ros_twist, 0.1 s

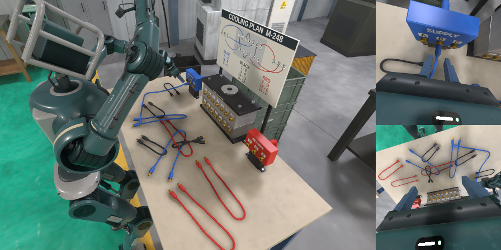R 347 64 486, 0 0 -100, 0 100 0, 110. L 613 361 137, 58 -2 -82, -3 -100 0, 28. Base. Camera 138 -728 808, 32 67 -67, 90 -43 1

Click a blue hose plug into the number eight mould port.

right_twist: {linear: {x: 0.000, y: 0.000, z: 0.000}, angular: {x: 0.00, y: 0.00, z: 0.00}}
right_gripper: {position: 0.110}
left_twist: {linear: {x: -0.157, y: -0.079, z: 0.035}, angular: {x: 0.04, y: 0.06, z: -0.79}}
left_gripper: {position: 0.031}
cmd_vel: {linear: {x: 0.000, y: 0.000}, angular: {z: 0.00}}
